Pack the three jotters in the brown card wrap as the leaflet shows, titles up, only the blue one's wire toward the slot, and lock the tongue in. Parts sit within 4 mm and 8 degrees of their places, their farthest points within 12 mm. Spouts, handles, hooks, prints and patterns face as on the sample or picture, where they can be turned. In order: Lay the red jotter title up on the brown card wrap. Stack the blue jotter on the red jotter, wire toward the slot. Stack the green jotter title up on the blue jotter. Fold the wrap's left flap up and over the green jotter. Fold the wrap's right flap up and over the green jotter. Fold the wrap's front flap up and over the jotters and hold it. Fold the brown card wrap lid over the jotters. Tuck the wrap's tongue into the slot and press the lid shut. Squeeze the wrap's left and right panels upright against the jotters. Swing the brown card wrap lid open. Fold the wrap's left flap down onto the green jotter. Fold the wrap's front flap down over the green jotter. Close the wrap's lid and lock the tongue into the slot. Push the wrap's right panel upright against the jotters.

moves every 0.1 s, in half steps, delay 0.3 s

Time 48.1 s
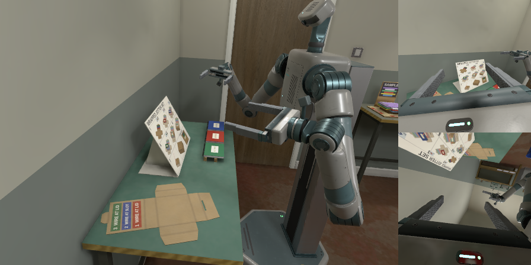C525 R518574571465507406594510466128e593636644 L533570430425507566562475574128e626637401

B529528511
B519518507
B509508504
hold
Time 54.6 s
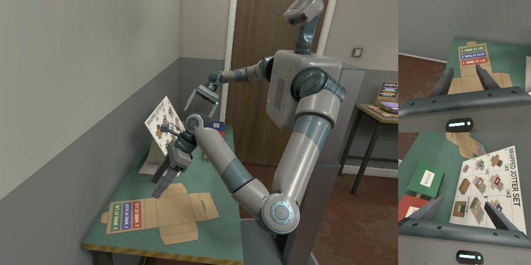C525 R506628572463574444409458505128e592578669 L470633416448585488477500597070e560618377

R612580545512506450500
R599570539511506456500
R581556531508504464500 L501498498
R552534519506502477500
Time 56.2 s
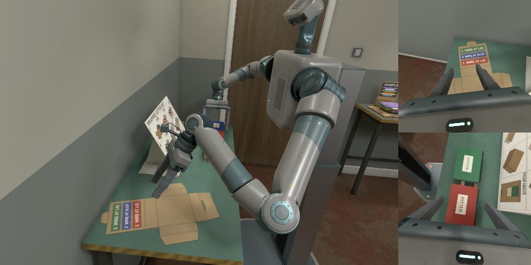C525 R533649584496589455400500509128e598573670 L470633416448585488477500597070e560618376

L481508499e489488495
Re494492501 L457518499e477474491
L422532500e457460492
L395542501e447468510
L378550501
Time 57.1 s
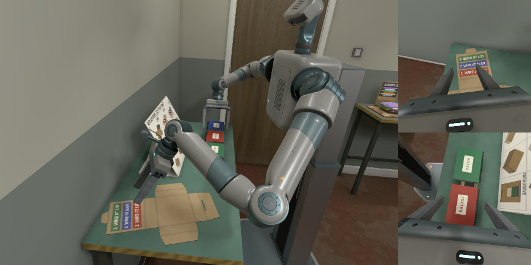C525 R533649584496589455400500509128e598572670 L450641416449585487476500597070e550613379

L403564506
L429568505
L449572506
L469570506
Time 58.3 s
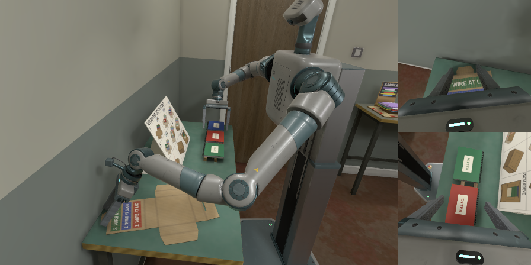C525 R533649584496589455400500509128e598573670 L426667419448585487477500597070e539617395

L550492508
L536470501
L532448488
L555442470501500498500
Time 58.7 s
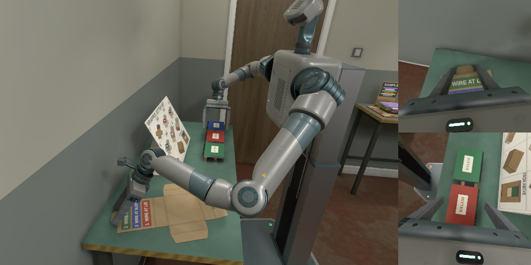C525 R534649584496589455400500509128e598573670 L435667421448585487477500597070e545620391

L585446454501500496460
L613456442502500494460
L624460437502500494460
L627460435502500494466
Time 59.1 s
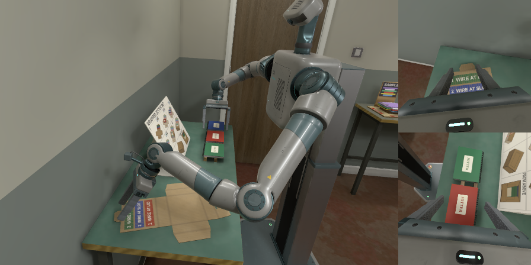C525 R533649584496589455400500509128e598573670 L443659418449585488477500597065e550618384

L627460435
L629460436502500494500
L629462436
L629462436502500494500
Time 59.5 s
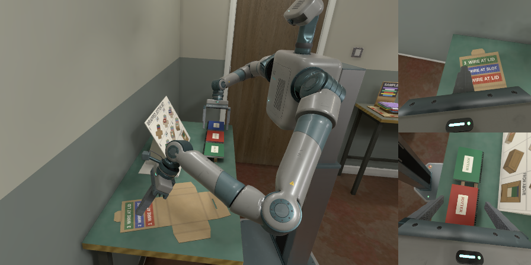C525 R534649584496589455400500509128e598573670 L462653408451586488477500597000e564614370

L629462436502500494500
L627460435502500494500
L624462437
L605466446501500496500
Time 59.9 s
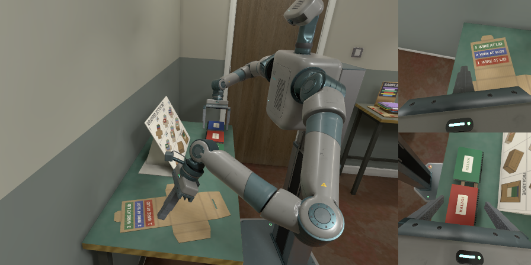C525 R534649584496589455400500509128e598573670 L483647398453587489476500597000e582604356

L582474462
L549484478501502496500
hold
L509496497
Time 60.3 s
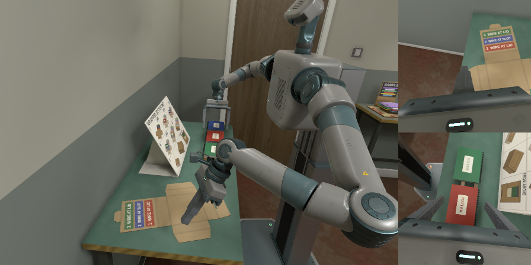C525 R534649584496589455400500509128e598572670 L500641389454588489477500597000e598587345

L504498498
hold
hold
R503514502500502500500
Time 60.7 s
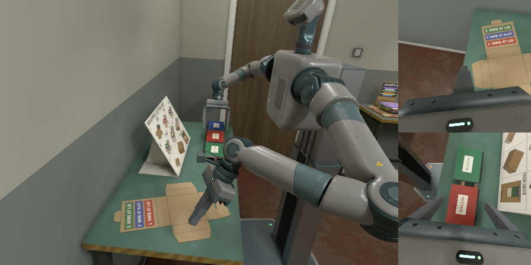C525 R533649584496589455400500509128e598572671 L503640388456589490477500597000e600582343

R501530503
R501544503
R501550503500502500500
R501548503
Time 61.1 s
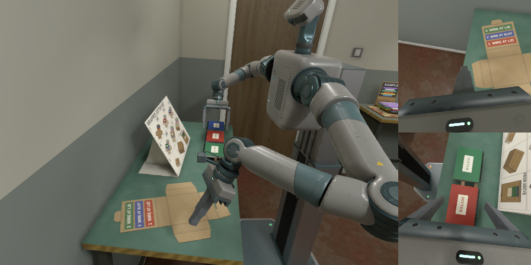C525 R534651584496589455400500509128e598573670 L503640388456589490477500597000e601582343

R502542501
R502528501
hold
hold
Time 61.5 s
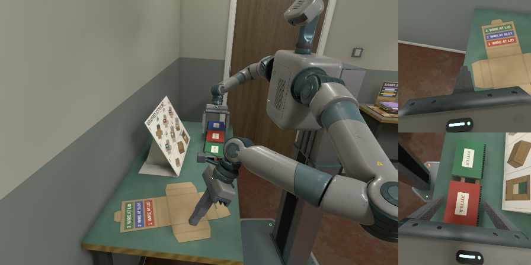C525 R533659584496589455400500510128e598578669 L503640388456589490477500597000e601582343

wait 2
R502498501500500500460
R502498501500500500460
R502498501500500500460
hold
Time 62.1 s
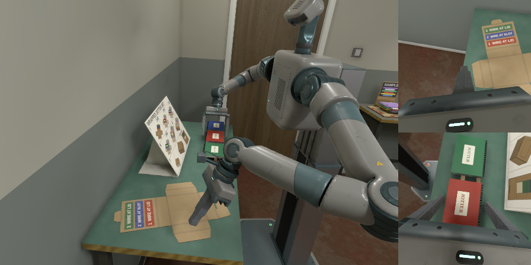C525 R533661584496589455400500510128e599580669 L503640388456589490477500597000e601582343

hold
R502498501500500500460
R502498501500500500490
R503498499500500500490
R503498499500500500490
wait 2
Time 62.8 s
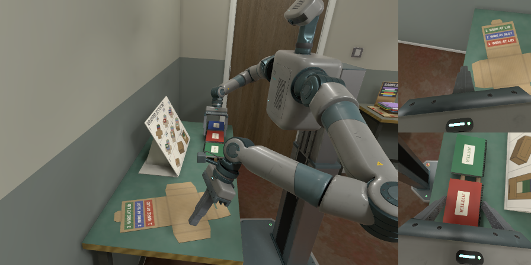C525 R533661584496589455400500510112e599580669 L503640388456589490477500597000e601582343

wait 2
R501476496
R498458489
R495452472500498500500
R490462454500496500500e480556484
R486472439499496502500e477598467
R484480428499496502500e468620454
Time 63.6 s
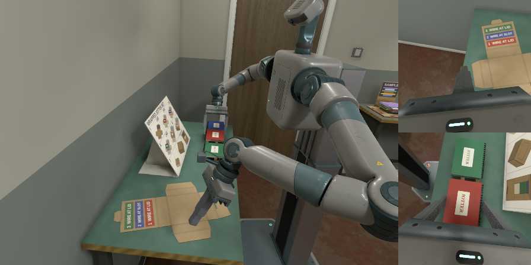C525 R533656583496589455400500510112e597578669 L503640388456589490477500597000e601582343

R480488413499494502500
R475492395500494500500
R470496378500492500500
R465496367500492500500
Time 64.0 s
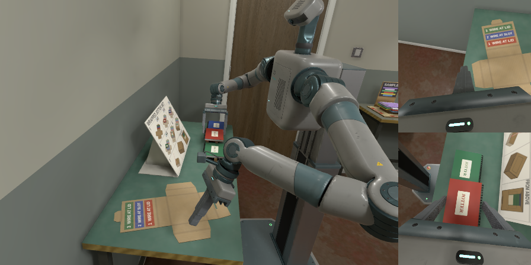C525 R531653572497589455400500508112e593594663 L503640388456589490477500597000e600582343

R465496360499490502500
R465496360499490502500
R467496358499490502500
R467496361500492500500
